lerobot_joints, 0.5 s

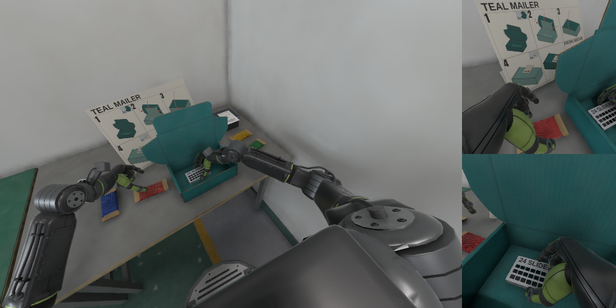R joints 35 36 -47 97 51 -48 45, 520 -72 25, -7 56 -83, 99 14 0, 34, tips 15 12 125, 15 78 126, 6 45 62, -10 42 56, -22 41 51. L joints 23 28 -18 109 42 -71 45, 518 134 92, 3 -57 -82, -100 -7 1, 49, tips 15 -3 124, 15 -90 125, 6 -44 75, -10 -40 66, -22 -39 60. Torso joints 368. Base. Camera 95 -33 576, 62 -28 -74, -42 -91 0
{"right_j1.pos": 34.9, "right_j2.pos": 35.5, "right_j3.pos": -46.9, "right_j4.pos": 97.2, "right_j5.pos": 51.1, "right_j6.pos": -48.3, "right_j7.pos": 45.0, "right_grip.pos": 36, "right_thumb_x.pos": 15.2, "right_thumb_y.pos": 12.2, "right_thumb_z.pos": 124.6, "right_index_x.pos": 15.2, "right_index_y.pos": 78.2, "right_index_z.pos": 125.5, "right_middle_x.pos": 6.0, "right_middle_y.pos": 44.7, "right_middle_z.pos": 62.4, "right_ring_x.pos": -10.3, "right_ring_y.pos": 41.9, "right_ring_z.pos": 56.2, "right_little_x.pos": -21.8, "right_little_y.pos": 41.1, "right_little_z.pos": 51.2, "left_j1.pos": 23.4, "left_j2.pos": 28.4, "left_j3.pos": -18.0, "left_j4.pos": 109.3, "left_j5.pos": 42.4, "left_j6.pos": -71.2, "left_j7.pos": 44.9, "left_grip.pos": 51, "left_thumb_x.pos": 15.4, "left_thumb_y.pos": -3.4, "left_thumb_z.pos": 124.3, "left_index_x.pos": 15.1, "left_index_y.pos": -90.2, "left_index_z.pos": 125.4, "left_middle_x.pos": 6.1, "left_middle_y.pos": -43.6, "left_middle_z.pos": 74.6, "left_ring_x.pos": -9.8, "left_ring_y.pos": -39.9, "left_ring_z.pos": 65.9, "left_little_x.pos": -21.6, "left_little_y.pos": -39.1, "left_little_z.pos": 59.6, "t1.pos": 367.8, "forward.pos": 0.0, "left.pos": 0.0, "turn_left.pos": 0.0}

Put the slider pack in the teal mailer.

{"right_j1.pos": 34.4, "right_j2.pos": 35.4, "right_j3.pos": -47.0, "right_j4.pos": 96.8, "right_j5.pos": 50.7, "right_j6.pos": -47.7, "right_j7.pos": 44.7, "right_grip.pos": 49, "right_thumb_x.pos": 15.4, "right_thumb_y.pos": 4.7, "right_thumb_z.pos": 124.6, "right_index_x.pos": 15.1, "right_index_y.pos": 88.3, "right_index_z.pos": 125.6, "right_middle_x.pos": 6.0, "right_middle_y.pos": 43.0, "right_middle_z.pos": 69.7, "right_ring_x.pos": -10.3, "right_ring_y.pos": 40.7, "right_ring_z.pos": 60.4, "right_little_x.pos": -20.9, "right_little_y.pos": 39.5, "right_little_z.pos": 55.3, "left_j1.pos": 23.4, "left_j2.pos": 28.4, "left_j3.pos": -18.0, "left_j4.pos": 109.2, "left_j5.pos": 42.4, "left_j6.pos": -71.2, "left_j7.pos": 44.9, "left_grip.pos": 50, "left_thumb_x.pos": 15.4, "left_thumb_y.pos": -3.1, "left_thumb_z.pos": 124.4, "left_index_x.pos": 15.2, "left_index_y.pos": -89.9, "left_index_z.pos": 125.3, "left_middle_x.pos": 6.1, "left_middle_y.pos": -43.7, "left_middle_z.pos": 74.2, "left_ring_x.pos": -9.8, "left_ring_y.pos": -39.9, "left_ring_z.pos": 65.8, "left_little_x.pos": -21.4, "left_little_y.pos": -39.2, "left_little_z.pos": 59.5, "t1.pos": 367.8, "forward.pos": 0.1, "left.pos": 0.3, "turn_left.pos": 0.0}
